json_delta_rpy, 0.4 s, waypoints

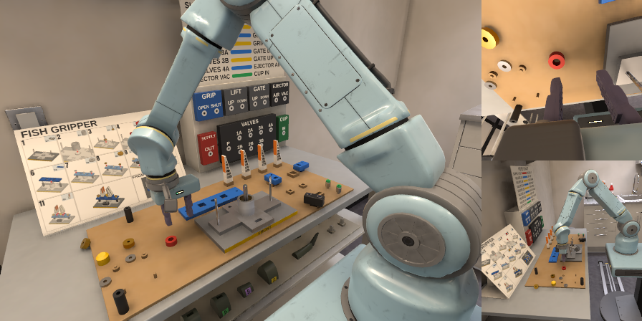R 476 199 76, -1 -1 -100, 0 -100 1, 42. Base. Camera -29 343 410, 76 -53 -37, -59 -80 -6

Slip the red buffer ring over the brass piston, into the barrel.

{"arm": {"position": {"x": 3.7, "y": 24.0, "z": -32.3}, "rotation": {"roll": 0.1, "pitch": -0.1, "yaw": 0.0}}}
